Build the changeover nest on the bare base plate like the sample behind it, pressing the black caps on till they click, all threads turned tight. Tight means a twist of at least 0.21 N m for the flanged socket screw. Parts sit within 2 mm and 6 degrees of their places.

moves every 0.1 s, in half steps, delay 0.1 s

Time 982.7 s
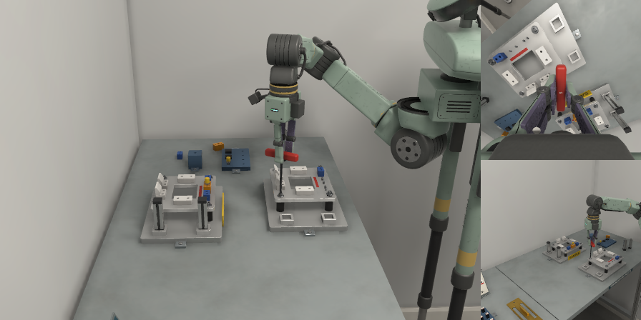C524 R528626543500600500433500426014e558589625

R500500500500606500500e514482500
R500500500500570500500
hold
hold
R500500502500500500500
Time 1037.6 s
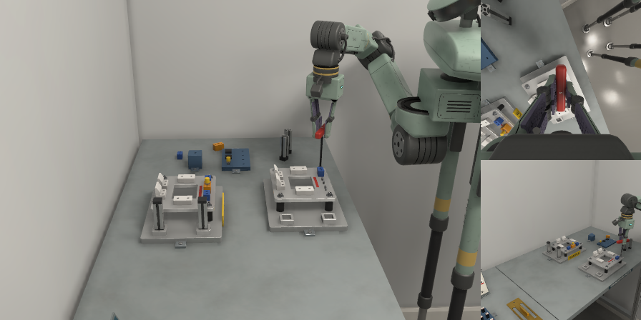C524 R557625581500600500580500440014e605590654

R498504498500618500500e502500500
R498502498500618500500e494506503
R500502500498618500500e495510505
R500502500498618502500e501506504
R500502500500616502500e504500501
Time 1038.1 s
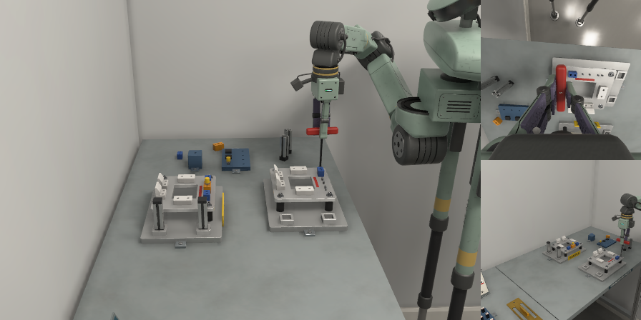C524 R557625581500600500488500401014e604590654

R500502498500618500500e504498499
R498502500500618500500e504498499
R500502500500618500500e504498499
R500502500500618500500e504500501
R500502500500610502500e500502502
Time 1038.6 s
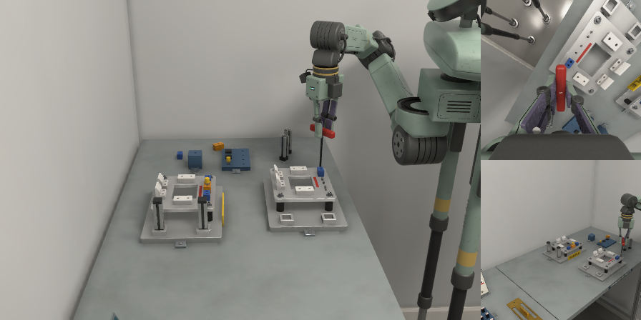C524 R557625581500600500408500461014e605590653

R500502500500570500500e496506503
R500502500500530500500
hold
hold
R500496500
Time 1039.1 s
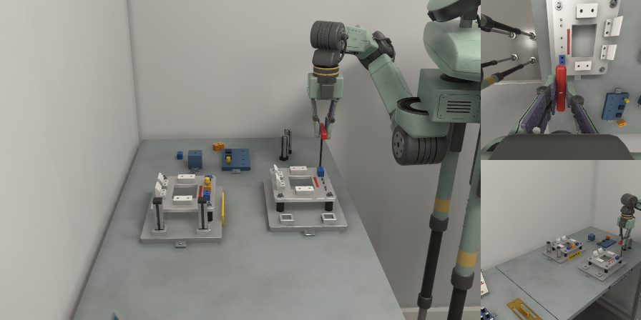C524 R557625581500600500400500502014e605590653

R500492500500496500500
R500488500500482500500
R500490500500464500500
R498494500500434500500
R498498500500408500500e455538508
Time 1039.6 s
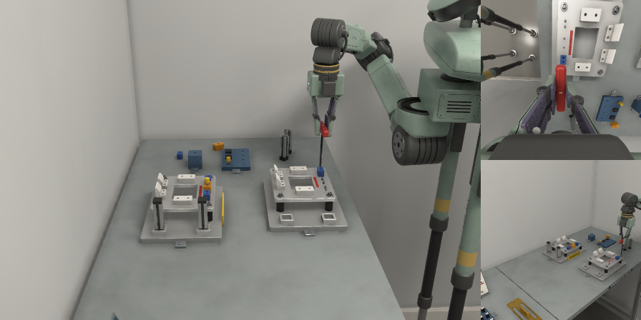C524 R557623581500600500401500485014e600594654

R500500500500392500500e474522503
R500500500502390500500e494502501
R500500500500394500500e494504501
R500500498500394500500e494506503
R500500498500390500500e496502501
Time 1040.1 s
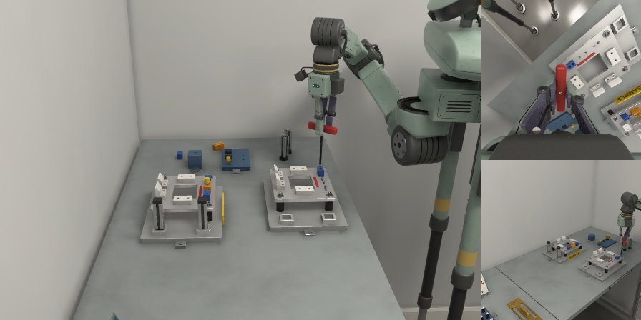C524 R557623581500600500454500411014e596597655

R500500500500392502500e502498500
R500500500500390500500e502498500
R500500500500392500500e504498499
R500500500500390500500e504498499
R500500500500392500500e504498499
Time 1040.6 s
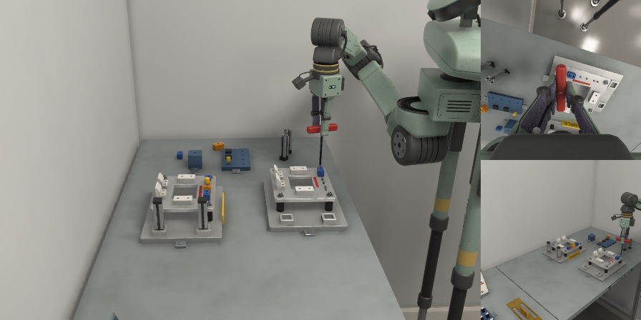C524 R557623581500600500547500412014e596597655

R500500500500392500500e502498500
R500500500500390500500e504496499
R500500500500392500500e492506501
R502500500500390500500e490510501
R500500500500392500500e496504501
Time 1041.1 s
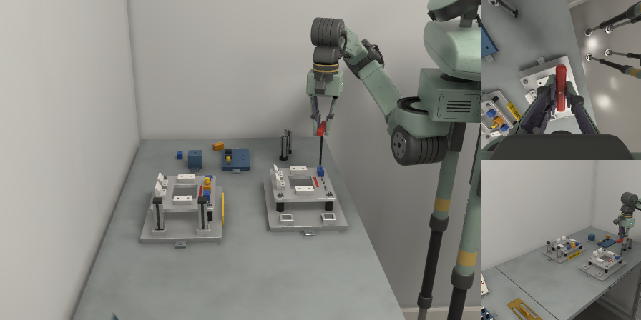C524 R557623581500600500599500488014e595598655

R500500500500390500500e500500500
R500500500500390500500e504496499
R500500500500390500500e502498500
R502498500500392500500e504496499
R500498500500390502500e502498500
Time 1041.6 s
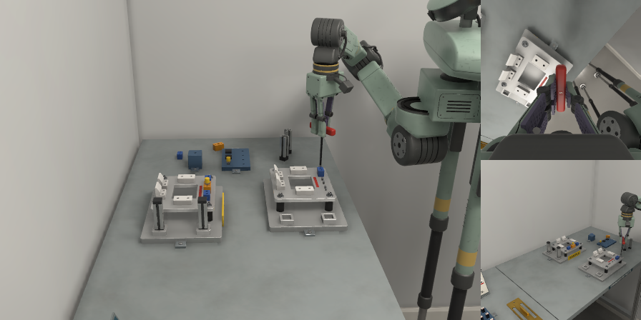C524 R557623581500600500567500575014e596597655

R500500500500390502500e502498500
R500500500500392500500e502498500
R500500500502392500500e502498500
R500500500502394500500e496502501
R500504500500418500500e486514502
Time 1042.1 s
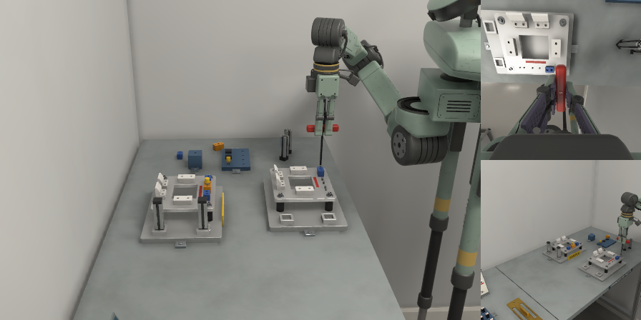C524 R557623581500600500476500597014e596597655

R500508500500446500500
R500512500500472500500
R500512500500496500500
R500508500500544500500e534474499
R500504500500588500500e566442493
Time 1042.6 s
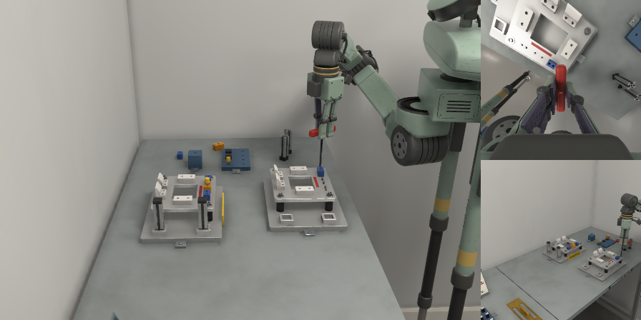C524 R557625581500600500448500586014e595599655

R500504500500612500500e567440489
R500504500500616500500e543462490
R500504500500618500500e518486496
R500504498500618500500e506496499
R500504498500620500500e502498500
